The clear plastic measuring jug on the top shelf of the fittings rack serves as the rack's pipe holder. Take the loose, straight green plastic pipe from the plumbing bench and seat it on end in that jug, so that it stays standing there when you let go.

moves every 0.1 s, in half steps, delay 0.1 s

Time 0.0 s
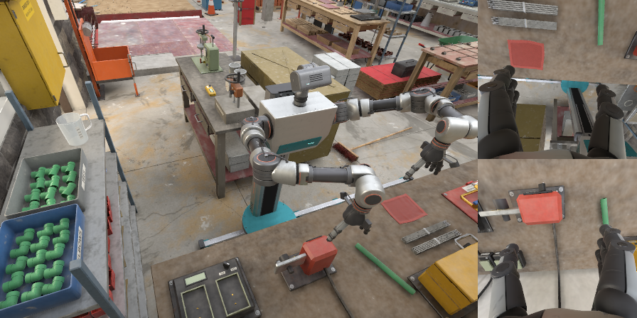C542 R610711384500600500593500536126t500425645i523574647m500574647r477574647e532664419 L703690447500600500407500464126t500576645i523426647m500426647r477426647e725647526

hold
B500502497
B500506488
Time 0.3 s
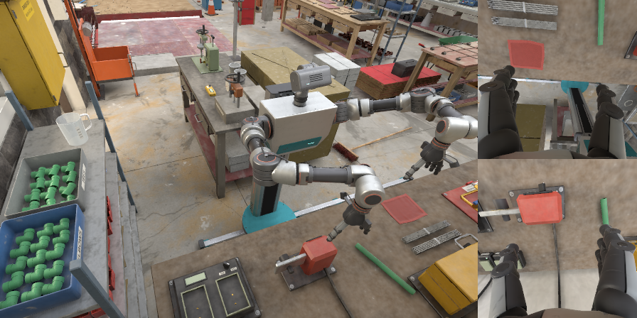C542 R610711384500600500593500536126t500425645i523574647m500574647r477574647e532664419 L703690447500600500407500464126t500576645i523426647m500426647r477426647e725647525

B500512476
B500518464
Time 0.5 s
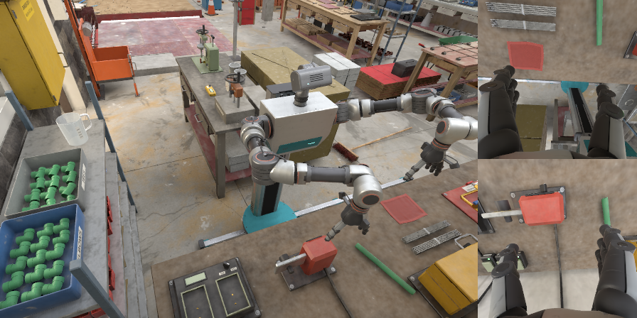C542 R608710384500600500594500534126t500425645i523574647m500574647r477574647e531664420 L702690444500600500406500466126t500576645i523426647m500426647r477426647e726647524

B499524453
B498529444
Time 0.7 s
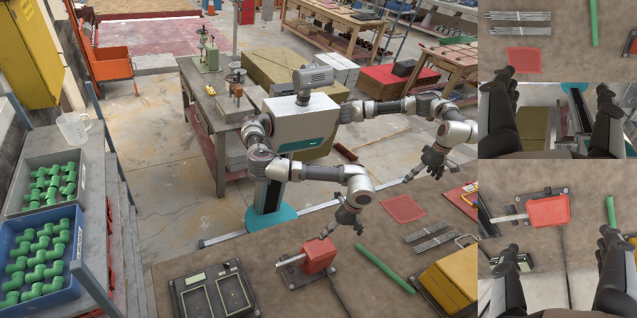C542 R601711384500600500596500528126t500425645i523574647m500574647r477574647e528664424 L699690439500600500404500472126t500576645i523426647m500426647r477426647e728647517

B496533437
B494536431
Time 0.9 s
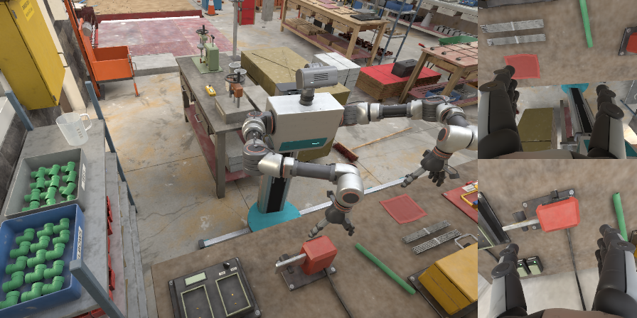C542 R590711387500600500599500516126t500425645i523574647m500574647r477574647e520664436 L693690429500600500401500484126t500576645i523426647m500426647r477426647e731647502

B492537427
B490538425
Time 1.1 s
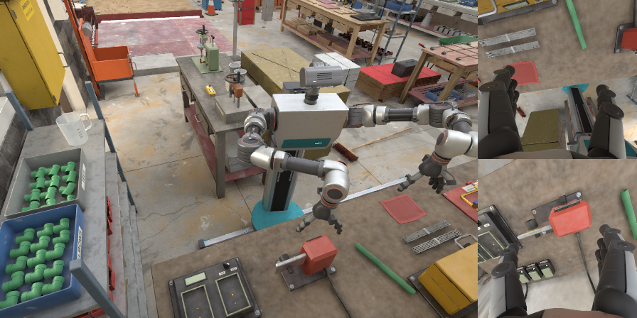C542 R582710390500600500600500508126t500425645i523574647m500574647r477574647e518664442 L688690423500600500400500492126t500576645i523426647m500426647r477426647e732647495

B488538425
B485535427
